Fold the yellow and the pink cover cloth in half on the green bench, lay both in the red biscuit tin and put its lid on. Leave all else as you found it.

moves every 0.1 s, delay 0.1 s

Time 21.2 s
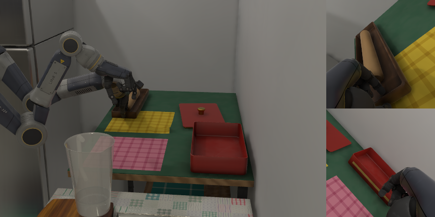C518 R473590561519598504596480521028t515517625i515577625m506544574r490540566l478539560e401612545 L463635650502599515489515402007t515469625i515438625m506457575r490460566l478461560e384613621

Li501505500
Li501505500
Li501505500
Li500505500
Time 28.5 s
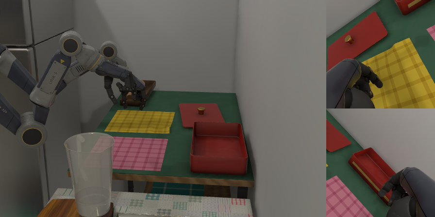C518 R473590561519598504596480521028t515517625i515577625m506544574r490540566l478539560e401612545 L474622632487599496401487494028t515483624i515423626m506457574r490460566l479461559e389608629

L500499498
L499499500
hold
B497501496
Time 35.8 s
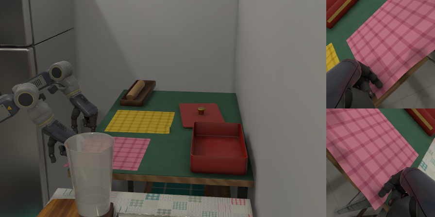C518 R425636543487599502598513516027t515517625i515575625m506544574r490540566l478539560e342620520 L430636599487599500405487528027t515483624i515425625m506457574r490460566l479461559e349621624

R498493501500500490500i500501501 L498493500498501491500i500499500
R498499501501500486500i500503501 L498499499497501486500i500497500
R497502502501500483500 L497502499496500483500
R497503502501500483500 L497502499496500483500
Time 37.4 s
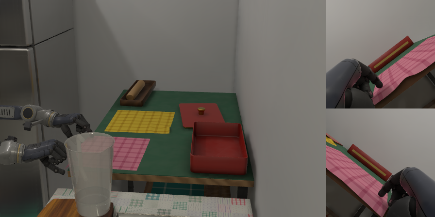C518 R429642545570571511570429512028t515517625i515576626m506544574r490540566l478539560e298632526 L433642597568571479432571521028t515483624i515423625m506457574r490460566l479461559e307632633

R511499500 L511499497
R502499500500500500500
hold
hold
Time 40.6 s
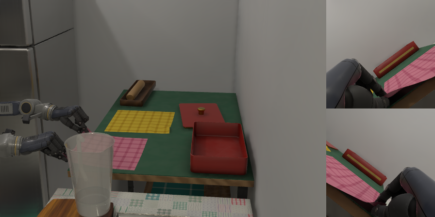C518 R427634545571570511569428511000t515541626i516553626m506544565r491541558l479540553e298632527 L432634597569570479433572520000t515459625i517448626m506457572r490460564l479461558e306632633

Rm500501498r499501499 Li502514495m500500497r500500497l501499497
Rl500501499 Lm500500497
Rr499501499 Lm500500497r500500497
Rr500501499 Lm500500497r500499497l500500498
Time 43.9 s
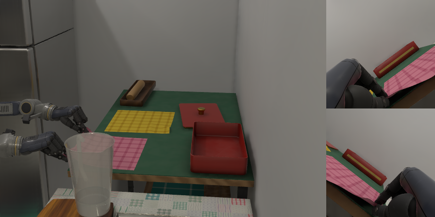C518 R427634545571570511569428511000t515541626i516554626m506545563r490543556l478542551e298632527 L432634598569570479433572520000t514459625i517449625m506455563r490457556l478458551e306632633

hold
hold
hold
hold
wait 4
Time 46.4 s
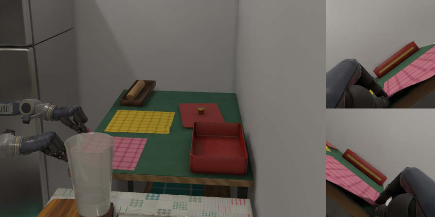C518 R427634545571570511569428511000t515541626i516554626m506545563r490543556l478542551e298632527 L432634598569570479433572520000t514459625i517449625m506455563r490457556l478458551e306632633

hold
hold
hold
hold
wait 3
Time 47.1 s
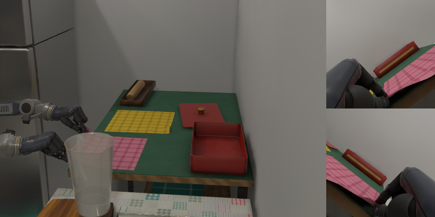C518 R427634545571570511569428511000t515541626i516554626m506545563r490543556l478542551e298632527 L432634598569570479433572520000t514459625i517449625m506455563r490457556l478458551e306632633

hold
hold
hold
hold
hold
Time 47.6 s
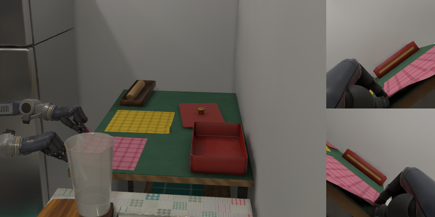C518 R427634545571570511569428511000t515541626i516554626m506545563r490543556l478542551e298632527 L432634598569570479433572520000t514459625i517449625m506455563r490457556l478458551e306632633

hold
R490492501500500502500 L490493501501500502500
R482486502499500504500 L481486502501500504500
R478483503499500505500 L478483503502500505500
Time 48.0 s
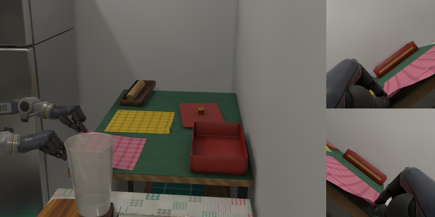C518 R425632545569571511570430511000t515541626i516554626m506545563r490543556l478542551e297632527 L430632598567571480432570520000t514459625i517449625m506455563r490457556l478458551e305632633

R479483503499500506500 L479482502502501506500
R481482502499500507500 L481482501502500507500
R482482502499500508500 L483482501502500508500
R483482502499500509500 L483482501503500509500
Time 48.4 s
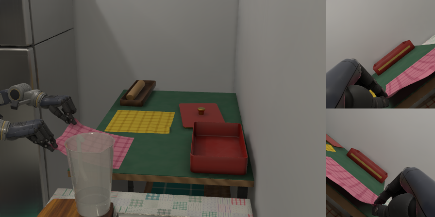C518 R416624546562578509577437512000t515541626i516554626m506545563r490543556l478542551e293632527 L421625599560578482425563522000t514459625i517449625m506455563r490457556l478458551e302632634

R485481502499500510500 L484481501503500509500
R487481502498499511500 L486481501503500510500
R488483502498499511500 L489483501504500511500
R492489501499500507500 L493490501
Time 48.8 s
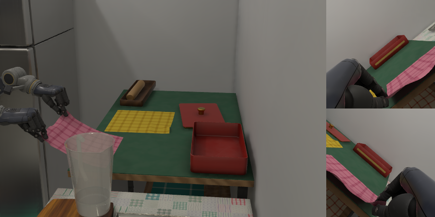C518 R409617546550586507585450514000t515541626i516554626m506545563r490543556l478542551e299632526 L414617599548586486417550524000t514458625i517449625m506455562r490457556l478458551e307632633

L497496501501500503500
R499499501500500501500
L499499500
hold
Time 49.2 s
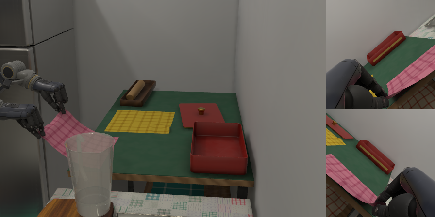C518 R408615547546589507588454514000t515541626i516554626m506545563r490543556l478542551e304632525 L413615600544589487415546525000t514458625i517449625m506455562r490457556l478458551e312632631

hold
hold
L499500500
hold
R499500500 L499500500
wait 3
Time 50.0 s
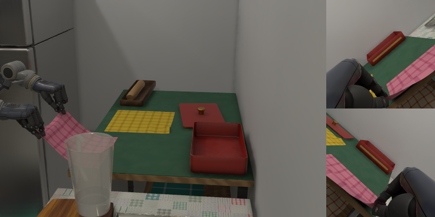C518 R408615547546589507588454514000t515541626i516554626m506545563r490543556l478542551e304632525 L413616599544589487415546525000t514458625i517449625m506455562r490457556l478458551e312632632

hold
hold
hold
hold
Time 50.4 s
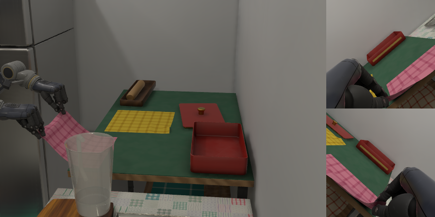C518 R408615547546589507588454514000t515541626i516554626m506545563r490543556l478542551e304632525 L413616599544589487415546525000t514458625i517449625m506455562r490457556l478458551e312632632

hold
hold
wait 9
R512502499499500508500 L512502498502500507500
R526504497498500515500 L526505497505500515500
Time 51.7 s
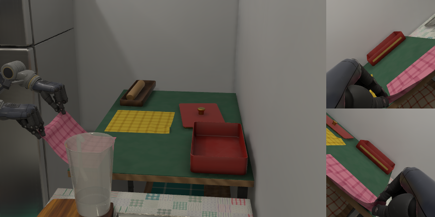C518 R408616547544590507588455514000t515541626i516554626m506545563r490543556l478542551e304632525 L413616599543590487414544525000t514458625i517449625m506455562r490457556l478458551e312632632

R534507496497500517500 L534507496505500517500
R534509496497500517500 L534509495505500516500
R531510497498500515500e547481491 L531510496504500514500
R530512497498500512500 L531511496504500512500
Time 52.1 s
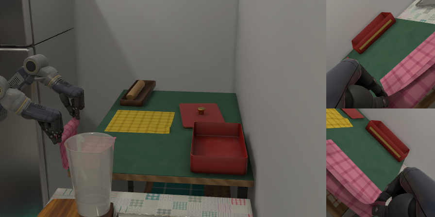C518 R423620545520598503597480516000t515541625i516554626m506545563r490543556l478542551e329627521 L427620598519598494406520528000t514458625i517449625m506455562r490457556l478458551e336628626

R530514496498500510500 L532514496503500509500
R530515496499500507500 L532515496502500507500
R528516497500500505500 L531516497502500505500
R525516497500500503500 L528516497
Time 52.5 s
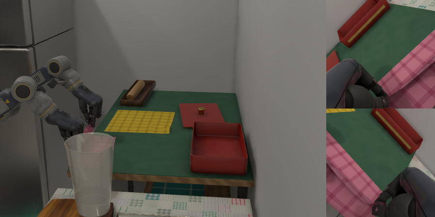C518 R436627543505600500599495516000t515542625i516554626m506545563r490543556l478542551e344619520 L441627596504600498404504529000t514458625i517449625m506455562r490457556l478458551e351620623

R522515497 L524515497501500500500
R519515498 L521515498
R517514498 L518514498
R514511498 L513512499
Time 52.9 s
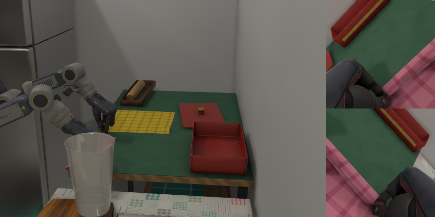C518 R446634542502600500599498516000t515542625i516554626m506545563r490543556l478542551e349615520 L452634595502600500404502529000t514458625i517449625m506455562r490457556l478458551e357615622

R507506499 L507506499
hold
hold
hold
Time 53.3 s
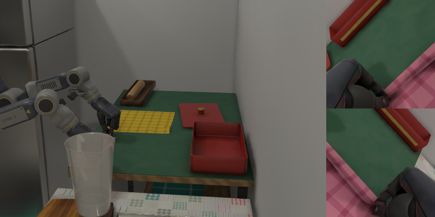C518 R449636542503600500599497516000t515542625i516554626m506545563r490543556l478542551e351613520 L455636595503600500404503529000t514458625i517449625m506455562r490457556l478458551e359614622

hold
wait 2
R503499501t501515495i503483494 L502499499i502513495
R507499501t501506498i501492497m500500502r500499502l500499501 L506499498t502494498i501504498m500501503r500501502l500501501
R508499501t500489500i499509500m500499507r500498506l501499503 L508499498t502512500i499485502m500502507r500501503l501501503
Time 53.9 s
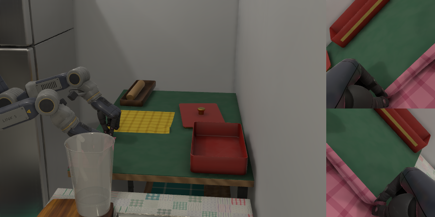C518 R450636542503600500599497516000t515541626i517554626m506545563r490543556l478542551e351613520 L456636594503600500404503529000t514459625i517449625m506455563r490457556l478458551e359613622

R508499502t500480499i497523500m500500508r500498509l501497506 L508498498t501521499i498476500m500501507r500502508l501502507
R508498502500500499500t500476498i498526499m500500506l501498507 L508498497499500499500t501524499i498473501m500501508r500501505l501501505
R507497502500500498500t500478498i499517499 L507497497499500498500t501520498i499479498m500500506
R504493501500500497500t500491499m500500502r500500502 L503493499499500497500t500508499i500493498m500500503r500500502l500500502
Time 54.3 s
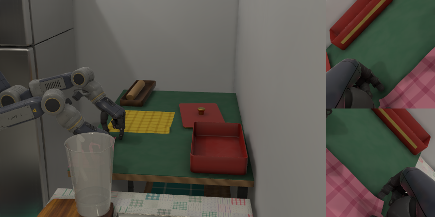C518 R454636543504600500599496516024t515520625i515575626m506544571r490540564l479539558e354610521 L460636593503600499404504529023t515480625i515426627m506457572r490459563l479460557e362611621

R500487500500500496500t500499500m500499503l500500501 L499487500499500496500t500501500i500500499m500499501
R497480500501500496500 L497481501499500496500r500500502l500500502
R494477502501500497500 L496477503499499497500m500500501r500500502
R490478512500501500500t500501500 L496478512499495500500
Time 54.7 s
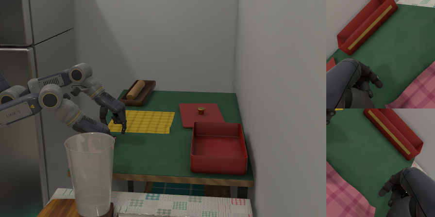C518 R454629543509600501598491516029t515516624i515577625m506543574r490540566l479539559e354610521 L460630593509600498405509529029t515484624i515423625m506456574r490459565l478461559e362611621

R486482523500502502500 L497482522500492503500r500501501
R484487532500502504500 L498487529500489505500
R484492537500502507500 L499491533500487506500
R485494539501502509500 L500494535500486508500
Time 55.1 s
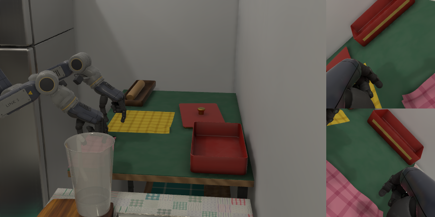C518 R448623554505600501599495513029t515516624i515577625m506543574r490540566l479539559e355610524 L459623603504600498401505515029t515483624i515423625m506457574r490460566l478461559e364609622

R484496540501502510500 L501496535499486510500
R484498540500502510500 L502497535499486511500
R486499537500502510500 L501498533499486510500
R491499522500501507500 L500499520499492506500
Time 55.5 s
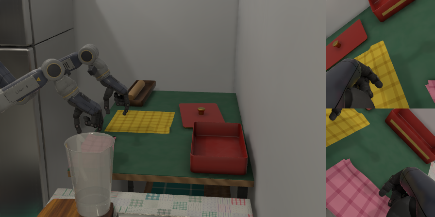C518 R441622572490599502599510510029t515516624i515577625m506543574r490540566l479539559e359605533 L459622619490599495401489493029t515483624i515423625m506457574r490460566l478461559e369604625

L499499506500498502500
R499499499
hold
hold
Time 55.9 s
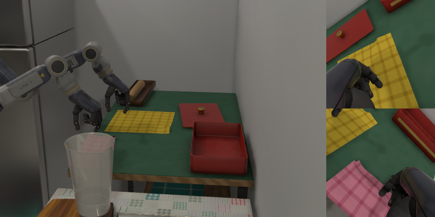C518 R439621575486599502599514509029t515516624i515577625m506543574r490540566l479539559e361602536 L459621622486599494402486489029t515483624i515423625m506457574r490460566l478461559e371602627

R499499500
B501499504
L499499499 B506496517
B512493534
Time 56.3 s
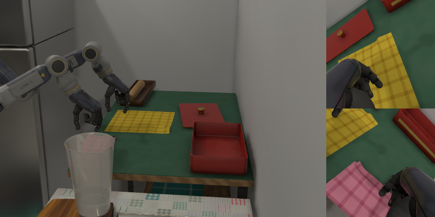C518 R439621577486599502598514510029t515516624i515577625m506543574r490540566l479539559e361602536 L459621624487599494402486488029t515483624i515423625m506457574r490460566l478461559e371602627

B517491549
B521489559
B523488562
B521488560
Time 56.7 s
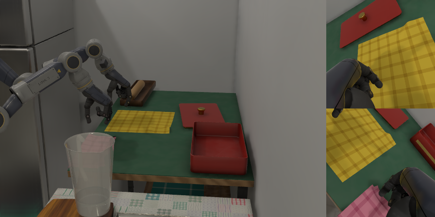C518 R446621596485599500596514526029t515516624i515577625m506543574r490540566l479539559e373602543 L458622646487599492405486473029t515483624i515423625m506457574r490460566l478461559e370601634

B518490552
B514492540
B508496523
hold
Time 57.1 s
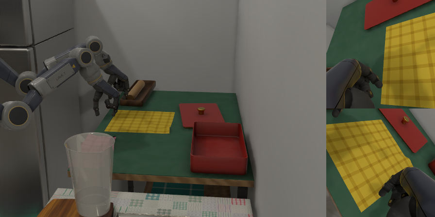C518 R450621615486599497591514539029t515516624i515577625m506543574r490540566l479539559e386602552 L454622665489599491410486459029t515483624i515423625m506457574r490460566l478461559e369602642

hold
hold
hold
hold
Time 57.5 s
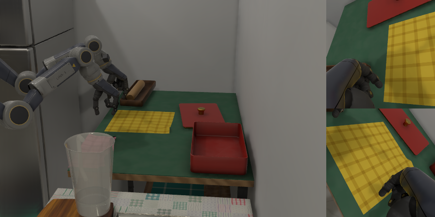C518 R449621615486599497591514540029t515516624i515577625m506543574r490540566l479539559e387602553 L454621666489599491410486459029t515483624i515423625m506457574r490460566l478461559e368602643

hold
hold
hold
R499511498 L499510499
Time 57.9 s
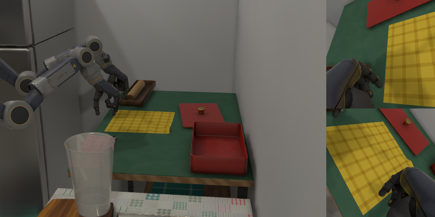C518 R450621615486599497591514540029t515516624i515577625m506543574r490540566l479539559e387602553 L454621666489599491410486459029t515483624i515423625m506457574r490460566l478461559e369602643

R499522498 L500522498
R499526498501500500500 L500526498
R499525498 L500524499
R499521499 L499520499
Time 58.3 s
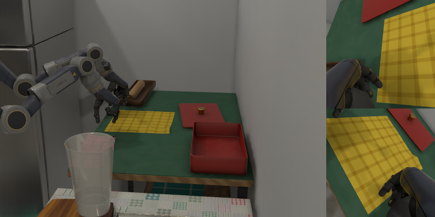C518 R450631615486599498591514540029t515516624i515577625m506543574r490540566l479539559e385606552 L454631666489599491410486459029t515483624i515423625m506457574r490460566l478461559e367604642

R499515500 L499515499
R498508500 L499507499
L499502499
hold
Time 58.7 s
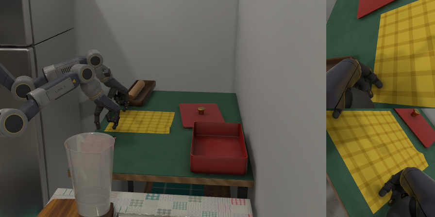C518 R450636615486599499591513540029t515516624i515577625m506543574r490540566l479539559e383608551 L454636665489599491410486459028t515483624i515423625m506457575r490460566l478461559e365606641

Ri501499500
Li500499500
R496502499 L495501500
R492501499 L492501500
R490501499 L491502501
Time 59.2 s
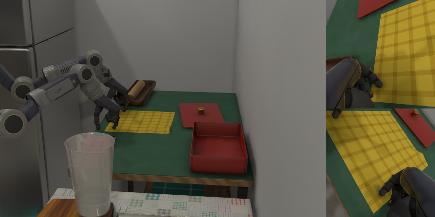C518 R449636615487599499591513539029t515516624i515578625m506543574r490540566l479539559e383609551 L454636665490599491410487459029t515483624i515422625m506457575r490460566l478461559e364607641

R489502500 L490502502
R489502500i500497500 L489502502i500503500
R490502500i500496500 L489502501
R490502499 L489502501i500504500
